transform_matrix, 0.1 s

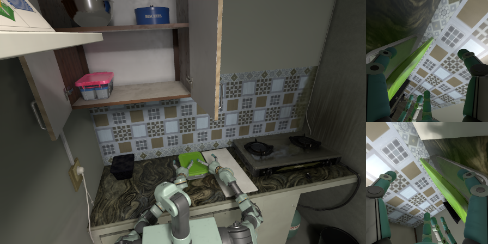R 759 -264 961, 91 36 -21, -41 79 -45, 136, tips 0 -76 147, 68 35 146, -65 38 147. L 743 -89 962, 96 -19 -20, 26 85 45, 136, tips 0 76 147, 68 -35 147, -66 -38 147. Base. Camera -379 17 1864, 90 -9 -43, -12 -99 -4
right matrix: -0.005 -0.411 0.912 0.759 -0.493 0.794 0.355 -0.264 -0.870 -0.447 -0.206 0.961; gripper: 0.136; thumb: 0.000 -0.076 0.147; index: 0.068 0.035 0.146; middle: -0.065 0.038 0.147
left matrix: -0.089 0.262 0.961 0.743 0.485 0.854 -0.188 -0.089 -0.870 0.449 -0.203 0.962; gripper: 0.136; thumb: 0.000 0.076 0.147; index: 0.068 -0.035 0.147; middle: -0.066 -0.038 0.147
base: 0.000 0.000 0.000

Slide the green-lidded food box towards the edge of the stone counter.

right matrix: -0.002 -0.402 0.916 0.695 -0.483 0.802 0.351 -0.262 -0.875 -0.442 -0.195 0.962; index: 0.064 0.040 0.147; middle: -0.066 0.038 0.146
left matrix: -0.087 0.267 0.960 0.681 0.478 0.856 -0.195 -0.089 -0.874 0.442 -0.202 0.962; thumb: 0.000 0.075 0.146; index: 0.065 -0.040 0.147
